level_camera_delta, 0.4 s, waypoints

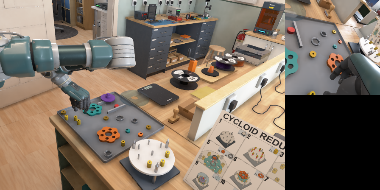R -210 562 775, 1 100 0, 100 -1 -7, 15, tips 15 26 125, 15 69 126, 6 44 74, -10 40 66, -21 39 60. Base. Camera 659, 6 51 86, 99 -12 0

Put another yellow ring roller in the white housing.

R486528508500501501500t500500500i500499500m500500500r500501499l500500500 B500500500
